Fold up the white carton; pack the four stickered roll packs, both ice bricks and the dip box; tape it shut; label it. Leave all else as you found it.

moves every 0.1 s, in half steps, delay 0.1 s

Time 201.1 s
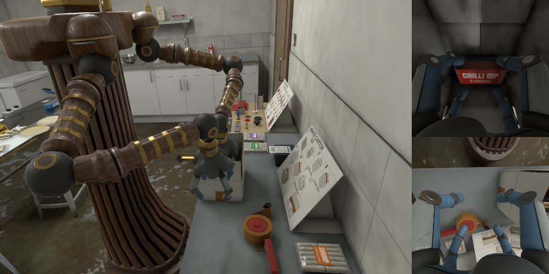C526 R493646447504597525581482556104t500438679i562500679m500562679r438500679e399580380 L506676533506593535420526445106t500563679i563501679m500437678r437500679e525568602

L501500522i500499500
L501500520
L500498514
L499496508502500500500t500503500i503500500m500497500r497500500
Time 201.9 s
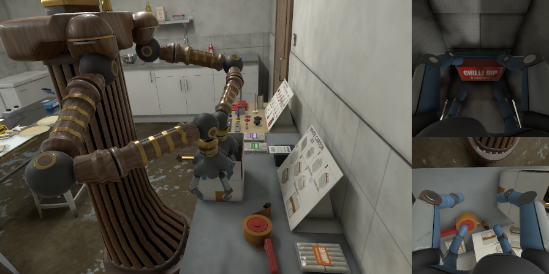C526 R493646447504597526581482556104t500438679i562500679m500562679r438500679e398580380 L507672535506593537420527446111t500565679i565500679m500435678r435500679e526567603

L497474494
L498492500
hold
hold
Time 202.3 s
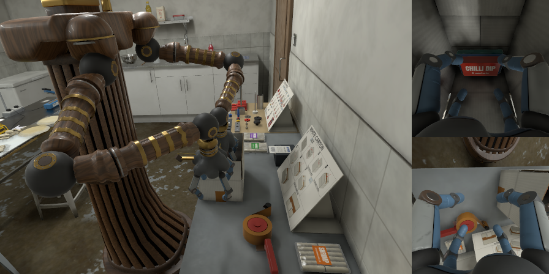C526 R493646447504597525581482556104t500438679i562500679m500562679r438500679e399580380 L506667533506593537420527446111t500565679i565500679m500435678r435500679e527563601

hold
L496464487
L493428475496500499500
L496420483486500502500e507462525
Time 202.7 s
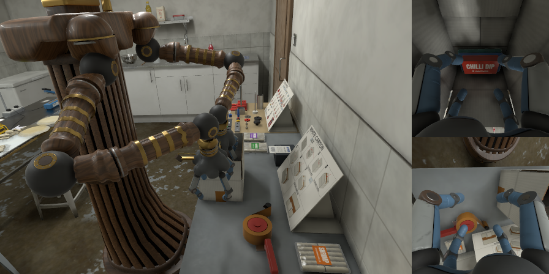C526 R493646447504597525581482556104t500438679i562500679m500562679r438500679e398580380 L506662531506593537420526446111t500565679i565500679m500435678r435500679e527562600

L498428500475500505500e507464573
L501430508467500506500e500472593
L499430510467500506500
L499430508467500506500
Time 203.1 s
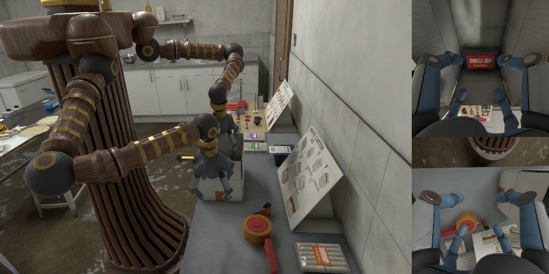C526 R493646448504597526581482556104t500438679i562500679m500562679r438500679e398580380 L506646530503598518419513442111t500565679i565500679m500435678r435500679e528554613

L501434508469504506500t500503500i503500500m500497500r497500500
L513450522481532506500t500509500i509500500m500491500r492500500e486476577
L527466540496564503500t500513500i514500500m500486500r486500500e489464555
L532480549500576500500t500516500i517500500m500483500r483500500e487466551
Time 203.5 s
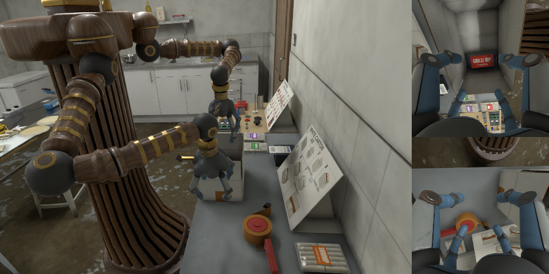C526 R493646448504597526581482556104t500438679i562500679m500562679r438500679e398580380 L508633533500600500410500457123t500572679i571500679m500429678r430500679e525550633

L534492551500576500500t500517500i517500500m500482500r482500500e485474553
L535498553500576500500t500518500i518500500m500482500r482500500e483476550
L535500555500576500500t500515500i518500500m500482500r482500500
L535502553500576500500t500513500i514500500m500486500r486500500
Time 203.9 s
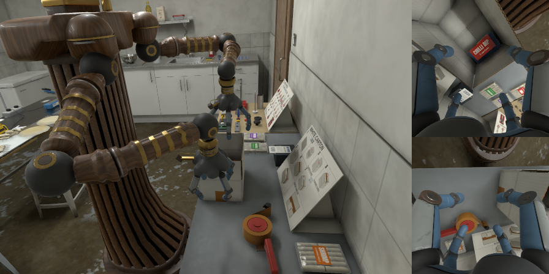C526 R493646447504597526581482556104t500438679i562500679m500562679r438500679e398580380 L516632544500600499401500515168t500594679i593500679m500407679r407500679e521543645

L536500551502576500500t500508500e482484542
L534500551502574500500e483480538
L534502551500574500500e481478536
L534502551500574498500
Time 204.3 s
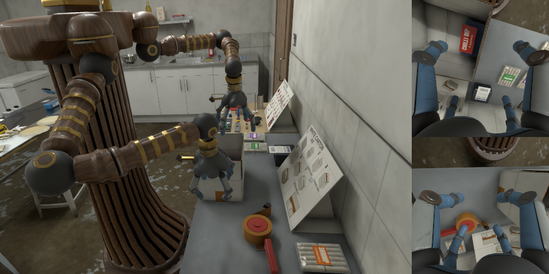C526 R493646447504597526581482556104t500438679i562500679m500562679r438500679e398580380 L524632555499600500427500568189t500604679i604500679m500396679r396500679e517539656

L534500551500572498500
L534500551500572500500
L534500551500574500500e480488532
L532502551500574500500e480484530
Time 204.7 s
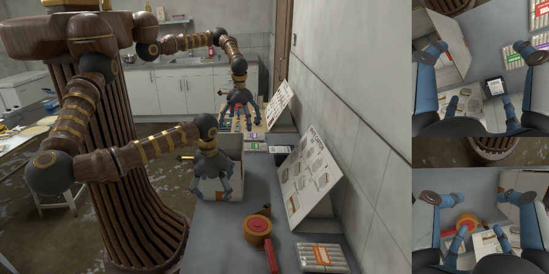C526 R493646447504597526581482556104t500438679i562500679m500562679r438500679e398580380 L532632566499600499476500597189t500604679i604500679m500396679r396500679e512536664

L532500551500572498500e480488528
L534500551500572498500e483492522
L534500551500574500500e483490522
L532502549500574500500
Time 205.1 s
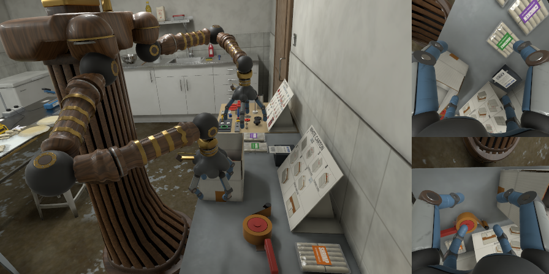C526 R493646447504597525581482556104t500438679i562500679m500562679r438500679e398580380 L540633577499600500533501594189t500604679i604500679m500396679r396500679e507533671

L532514549500564498500
L530548546500540498500
Re506498501 L527576542502522498500e497540506
Re506498501 L527586540500516498500e500544500
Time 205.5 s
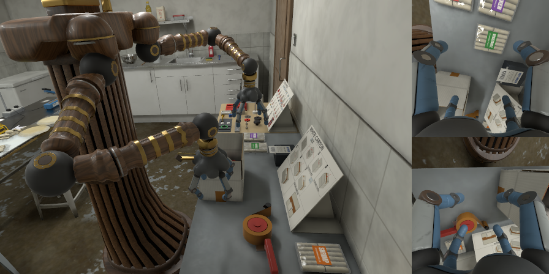C526 R493646448504597525581482556104t500438679i562500679m500562679r438500679e398580380 L547640587499600500568501573189t500604679i604500679m500396679r396500679e503536676

L527586540500516498500e498548502
L525586542500516498500e498548500
L525584542500516498500
L527584542500516498500
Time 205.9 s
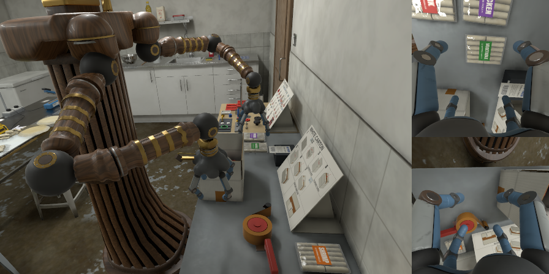C526 R493646448504597525581482556104t500438679i562500679m500562679r438500679e398580380 L553660596499600500577501564189t500604679i604500679m500396679r396500679e502546677

L522572533500512498500
L510538517
hold
L498496500500500498500
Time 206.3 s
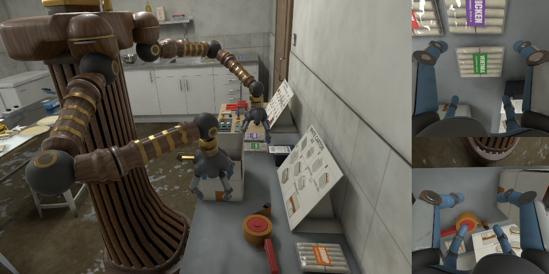C526 R493646448504597525581482556104t500438679i562500679m500562679r438500679e398580380 L557672602499600500582501558189t500604679i604500679m500396679r396500679e501555677

L498496500
hold
L498514502t500499500i501500500m500501500
L495546507t500494501i494500502m500508502r507500502e503526490
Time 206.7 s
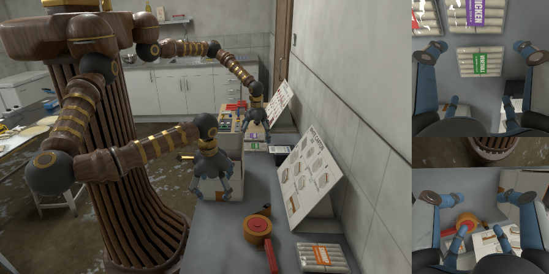C526 R493646448504597525581482556104t500438679i562500679m500562679r438500679e398580380 L557672602500600500582500558189t500604679i604500679m500396679r396500679e501554677

L493568509500498500500t500499500i500500499m500501500r501500500e502540488
L495568507t500497501i496500501m500504501r504500501e500544488
L495560505t500491502i487500503m500514503r513500503e502542484
L497550504t500501500i500500499m501500500r499500500e502534486
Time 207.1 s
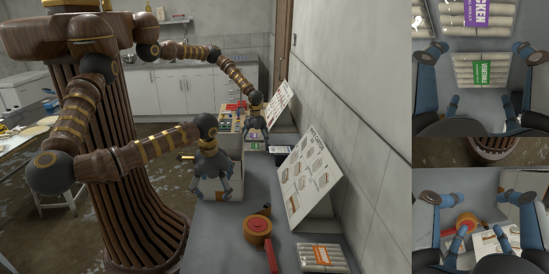C526 R493646448504597525581482556104t500438679i562500679m500562679r438500679e398580380 L556687604499600500581501558181t500601680i601500680m500400680r400500680e501562675

L498536502t500495500i491500501m500509501r509500501
L498518502t500502498i505500497m500492497r496500497
Lt500494499i497500499r503500498
Lt500491499i492500499r508500499
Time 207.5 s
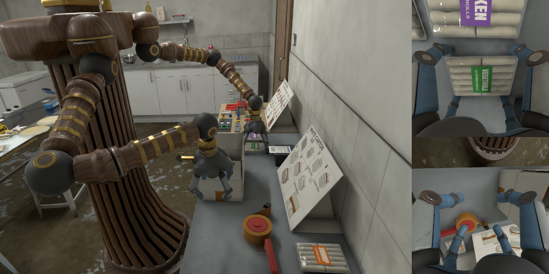C526 R493646447504597525581482556104t500438679i562500679m500562679r438500679e398580380 L556692604500600500581500558173t500596680i596500680m500404680r403500680e501567673

Lt500489500i490500500r511500500
Lt500490500i488500500r513500500
Lt500505500i487500500r513500500
Li487500501r501501501
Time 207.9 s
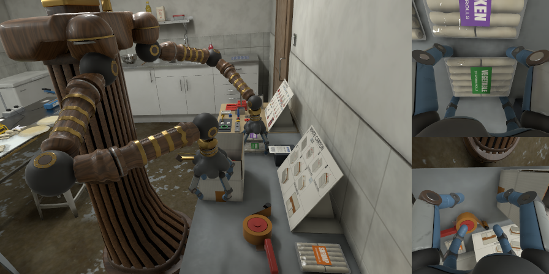C526 R493646448504597525581482556104t500438679i562500679m500562679r438500679e398580380 L557693604500600500581500558168t500587679i590500678m500399679r409499678e501567673

Lt500505500i497500501m500503501r504501501
Lt500487501i478500501m500523503r523501501
Lt500472500i460500497m500543502r543500497
Lt500465498i448500492m500554498r555500493
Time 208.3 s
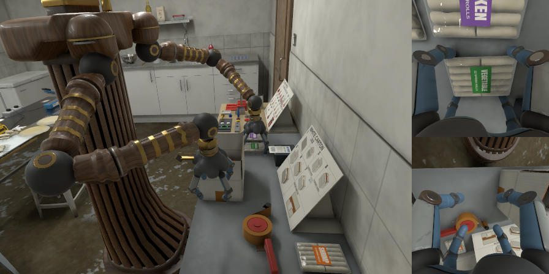C526 R493646448504597525581482556104t500438679i562500679m500562679r438500679e398580380 L556692604500600500581500558162t500588680i582501679m499406680r413499678e501567673

Li452497492m502549498r553504492
Li456491492m505544498r551511492
L500504502i457487492r550515492
L500498502i457486492m507542497r550517491
L500484502i457485492r550518491
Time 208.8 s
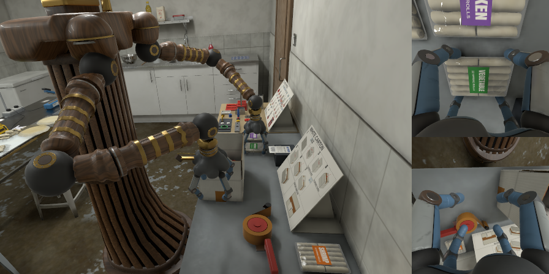C526 R493646447504597525581482556104t500438679i562500679m500562679r438500679e398580380 L556692604499600500581501558149t500583679i577507679m496414681r418492679e501567673

L498464502i457484492m508541497r550519491
L496438499i457483492m510540497r550520491
L495406495i457482491r550521491e502442514
L490386485i457481491m511540497r549522491e504428513
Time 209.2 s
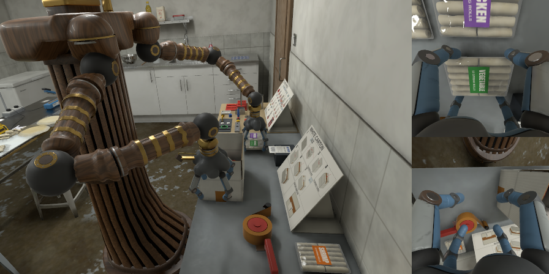C526 R493646448504597525581482556104t500438679i562500679m500562679r438500679e398580380 L556685604500600500581500558149t500584679i576507679m495415681r417493679e500563675

L480380467i457480491m512540497r549524491e507430505
L474384454i458479491r549525491e513436494
L470386450e513438490
Re506500499 L467388445i458477491m514540497r549527490e514440486
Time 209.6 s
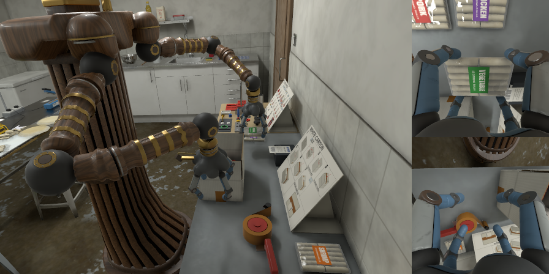C526 R493646448504597525581482556104t500438679i562500679m500562679r438500679e398580380 L553660597501600500581499558150t500584679i576507679m494415681r417494679e501546678

L464394437e519444476
L457410428t499471498i458476491m516540497r550529490e527454463
L451434415500500502500e535468452
L446458406t499471498i458475490m518539497r550530489e540486445
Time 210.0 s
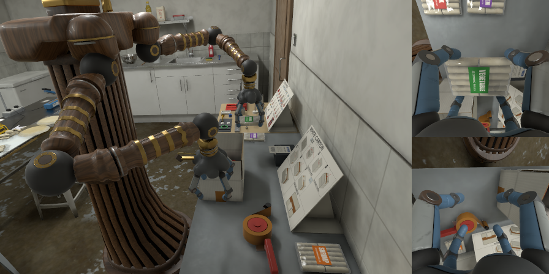C526 R493646448504597525581482556104t500438679i562500679m500562679r438500679e398580380 L545637583501600500581499559150t500584679i576506679m494415681r417495679e505533674

L442482402t499471498i458474490e545502433
L442494402e546508427
L442500402t499471498i458473490m520540497e547514419
Re501504504 L442500402e541516415
